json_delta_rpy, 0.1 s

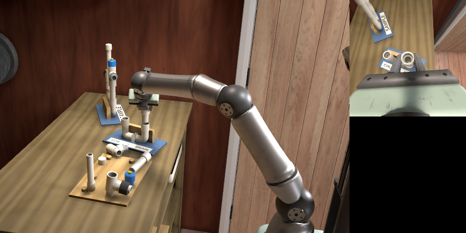R 594 -360 175, 9 -70 -71, -99 -12 0, 33. Base. Camera 296 1071 783, 11 -91 -40, -99 -14 4

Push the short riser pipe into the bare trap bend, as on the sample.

{"arm": {"position": {"x": 0.4, "y": -0.3, "z": -2.9}, "grip": 0.21}}
